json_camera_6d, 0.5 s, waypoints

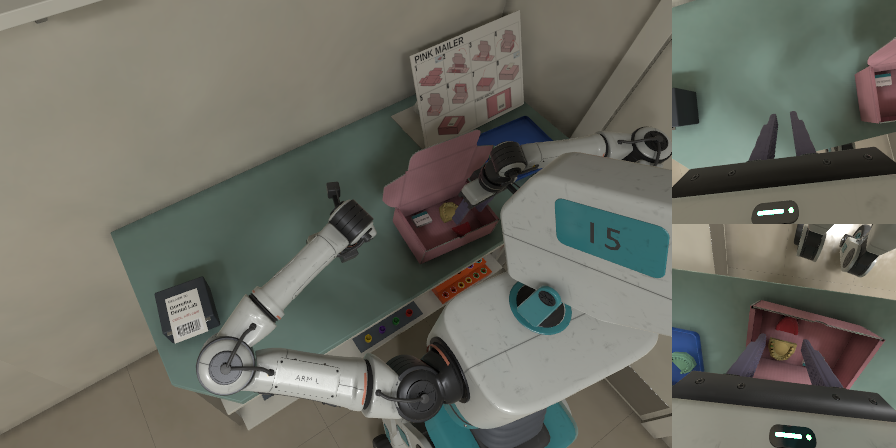R 354 -31 1170, -5 42 91, -86 44 -26, 66. L -8 65 993, -13 27 96, 91 -36 22, 24. Base. Camera 1902, 0 -53 -85
{"right": {"position": [0.354, -0.031, 1.170], "rotation": [0.510, 0.793, -0.334, -0.859, 0.445, -0.255], "gripper": 0.066}, "left": {"position": [-0.008, 0.065, 0.993], "rotation": [-0.404, -0.894, 0.193, 0.905, -0.360, 0.225], "gripper": 0.024}, "base": [0.000, 0.000, 0.000]}

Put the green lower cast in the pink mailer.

{"right": {"position": [0.424, -0.125, 1.170], "rotation": [0.976, 0.203, -0.075, -0.215, 0.873, -0.438], "gripper": 0.090}, "left": {"position": [-0.008, 0.065, 0.994], "rotation": [-0.404, -0.897, 0.181, 0.905, -0.363, 0.220], "gripper": 0.024}, "base": [0.001, 0.000, 0.000]}
